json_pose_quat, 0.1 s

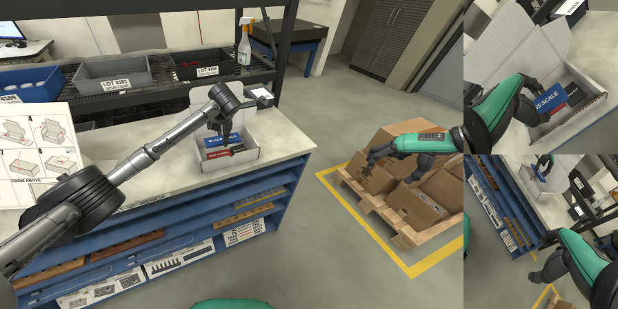R 418 -425 325, 0 -1 -100, 64 77 -1, 70, tips 15 4 124, 24 89 126, 6 89 125, -10 40 66, -21 39 60. L 588 28 300, -1 2 -100, -97 -23 0, 40, tips 15 -17 124, 24 -72 125, 6 -71 125, -10 -43 56, -22 -42 51. Base. Head 0 42. Camera 107 -1 699, 71 0 -71, 0 -100 0
{"right": {"position": [0.418, -0.425, 0.325], "rotation": [0.003, 0.342, 0.940, -0.004], "gripper": 0.070, "thumb": [0.015, 0.004, 0.124], "index": [0.024, 0.089, 0.126], "middle": [0.006, 0.089, 0.125], "ring": [-0.010, 0.040, 0.066], "little": [-0.021, 0.039, 0.060]}, "left": {"position": [0.588, 0.028, 0.300], "rotation": [0.005, -0.783, 0.622, 0.008], "gripper": 0.040, "thumb": [0.015, -0.017, 0.124], "index": [0.024, -0.072, 0.125], "middle": [0.006, -0.071, 0.125], "ring": [-0.010, -0.043, 0.056], "little": [-0.022, -0.042, 0.051]}, "base": [0.000, 0.000, 0.000], "head": [0.001, 0.733]}

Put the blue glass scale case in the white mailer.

{"right": {"position": [0.417, -0.424, 0.325], "gripper": 0.071, "index": [0.024, 0.090, 0.126], "little": [-0.022, 0.040, 0.059]}, "left": {"position": [0.595, 0.018, 0.299], "rotation": [0.005, -0.783, 0.621, 0.002], "gripper": 0.025, "thumb": [0.017, -0.039, 0.120], "index": [0.023, -0.061, 0.123], "middle": [0.006, -0.062, 0.122], "ring": [-0.010, -0.043, 0.055], "little": [-0.021, -0.041, 0.051]}, "head": [0.004, 0.733]}
